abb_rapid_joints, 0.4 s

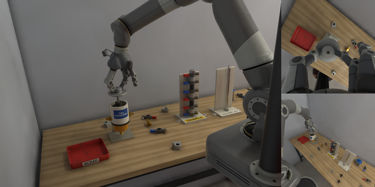R joints -10 25 15 91 -25 59 81, 653 237 278, 24 9 -97, 37 -93 1, 37, tips 0 -31 175, 30 99 175, 0 29 177, -30 99 175. Torso joints 751. Camera -330 645 642, 82 -44 -36, -49 -87 -6
MoveAbsJ [-10.3,24.6,15.3,91.0,-25.2,58.9,81.0], vmax, fine, tool0;
g_MoveTo 36.9;
Set_thumb [0.0,-31.1,175.1];
Set_index [30.3,99.2,174.9];
Set_middle [0.0,29.1,177.0];
Set_ring [-30.3,99.2,174.9];
Set_torso [751.5];

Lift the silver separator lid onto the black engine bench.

MoveAbsJ [-11.1,18.8,15.4,96.3,-24.2,59.3,82.5], vmax, fine, tool0;
g_MoveTo 22.3;
Set_thumb [0.0,-9.5,168.2];
Set_index [30.3,98.9,175.1];
Set_middle [0.0,-3.2,164.8];
Set_ring [-30.3,98.9,175.1];
